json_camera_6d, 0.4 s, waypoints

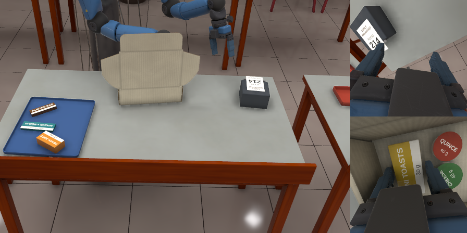R -50 -130 1764, 0 93 38, -99 6 -16, 66. L 215 -288 1756, 17 90 40, -62 -22 75, 94. Base. Camera 1045, 5 -77 -63
{"right": {"position": [-0.050, -0.130, 1.764], "rotation": [0.166, 0.373, -0.913, -0.986, 0.058, -0.156], "gripper": 0.066}, "left": {"position": [0.215, -0.288, 1.756], "rotation": [-0.765, 0.374, -0.525, -0.622, -0.215, 0.753], "gripper": 0.094}, "base": [0.000, 0.000, 0.000]}

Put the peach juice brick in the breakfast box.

{"right": {"position": [-0.069, -0.191, 1.720], "rotation": [0.191, 0.370, -0.909, -0.982, 0.077, -0.175], "gripper": 0.066}, "left": {"position": [0.215, -0.288, 1.756], "rotation": [-0.765, 0.374, -0.525, -0.622, -0.215, 0.753], "gripper": 0.094}, "base": [0.000, 0.000, 0.000]}
